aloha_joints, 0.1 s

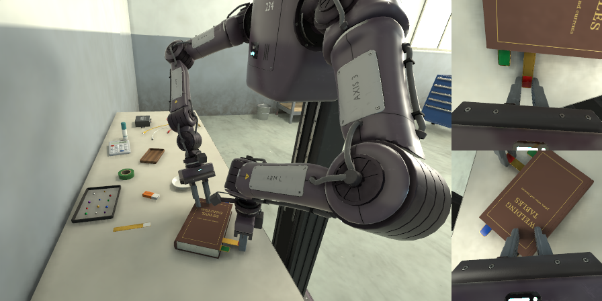R joints 65 34 -124 103 -25 -8 39, 269 -21 50, -15 47 -87, 95 30 0, 28. L joints 25 49 -90 112 -46 -54 103, 184 147 17, 0 0 -100, -46 -89 0, 17. Torso joints 893. Base. Camera 389 594 541, -26 -86 -43, -96 27 5
[0.441, 0.855, -1.571, 1.962, -0.809, -0.945, 1.796, 0.15, 1.135, 0.592, -2.160, 1.795, -0.434, -0.135, 0.679, 0.25, 0.893, 0.000, 0.000, 0.000]

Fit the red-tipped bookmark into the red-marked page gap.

[0.452, 0.814, -1.528, 1.929, -0.885, -0.932, 1.834, 0.00, 1.118, 0.575, -2.168, 1.759, -0.432, -0.145, 0.674, 0.25, 0.892, 0.000, 0.000, 0.000]
